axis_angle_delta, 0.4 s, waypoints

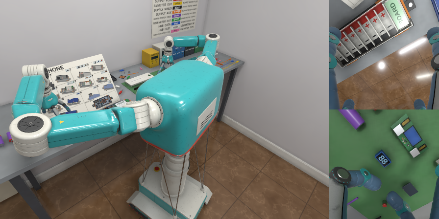R 394 -436 71, 1 0 -100, 99 -12 1, 14, tips 0 -14 111, 92 0 112, 0 14 111, -96 0 108. L 423 411 156, 0 0 -100, 0 -100 0, 126, tips 0 73 123, 73 0 123, 0 -73 123, -73 0 123. Base. Camera -316 675 729, 42 -67 -62, -82 -57 6

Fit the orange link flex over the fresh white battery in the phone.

right position: 0.0 0.1 0.1; rotation: -0.73 -0.06 0.68 0.1; gripper: 1.4; thumb: 0.0 0.0 0.0; index: 0.4 0.0 -0.4; middle: 0.0 0.0 0.0; ring: 0.0 0.0 0.0
left position: -0.1 0.1 0.0
base: 0.0 -0.3 3.3
